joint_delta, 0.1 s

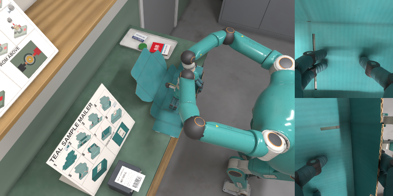R joints 122 48 -71 88 -72 100 70, 501 -54 26, -21 1 -98, -98 0 21, 58, tips 0 -38 144, 12 38 146, -12 37 146. L joints 138 53 -94 97 -82 78 -16, 559 63 20, 19 2 -98, 2 -100 -2, 56, tips 0 36 145, 12 -37 146, -12 -37 145. Torso joints 302. Base. Camera 338 827 1199, 26 -51 -82, -91 -41 -4

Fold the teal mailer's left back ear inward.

R489495493494496495495502t500498501i500500500m500499500 L492498497501499494496504t500503501i500500500m500500501 B500500500
